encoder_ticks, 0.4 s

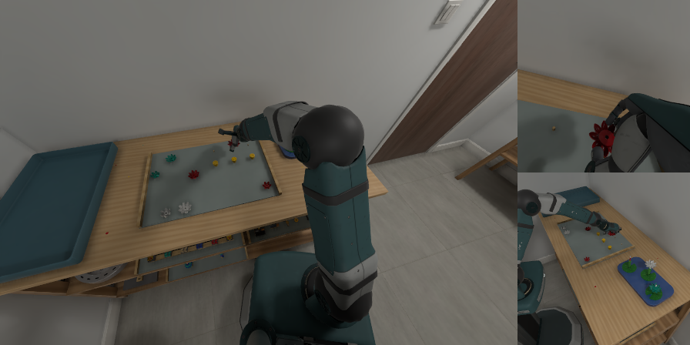R joints -32 27 102 7 37, 582 363 61, -2 42 -91, 100 5 0, 27, tips 16 18 107, 16 75 107, 6 44 63. Torso joints 492. Camera 14 181 615, 60 6 -80, 10 -99 0
1685,2359,3208,2130,2474,27,16,18,107,16,75,107,6,44,63,492

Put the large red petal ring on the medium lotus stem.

1787,2279,3264,2159,2454,11,17,23,106,17,70,106,6,45,63,492
